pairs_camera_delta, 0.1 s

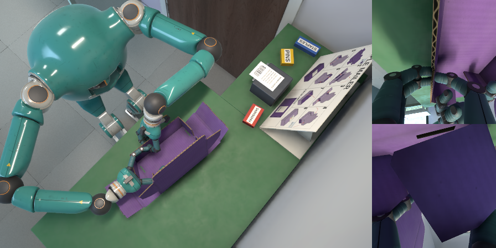R -116 128 1104, 73 -60 34, -66 -75 10, 72, tips 0 -45 145, 12 44 146, -12 44 146. L -145 85 1162, -19 64 74, 63 66 -41, 0, tips 0 8 129, 12 -7 129, -12 -7 132. Base. Camera 1159, -4 -32 -95

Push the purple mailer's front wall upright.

R: position x=+1 y=+8 z=+9 rotation rx=-1.9 ry=+3.0 rz=-0.7 grip=+3 thumb thumb_x=+0 thumb_y=-3 thumb_z=+0 index index_x=+0 index_y=-1 index_z=+0 middle middle_x=+0 middle_y=+0 middle_z=+0 | L: position x=+1 y=+2 z=+1 rotation rx=+0.0 ry=-0.5 rz=+0.2 thumb thumb_x=+0 thumb_y=-17 thumb_z=-14 index index_x=+0 index_y=+13 index_z=-6 middle middle_x=+0 middle_y=+16 middle_z=-13 | base forward=+0 left=+0 turn_left=+0.0
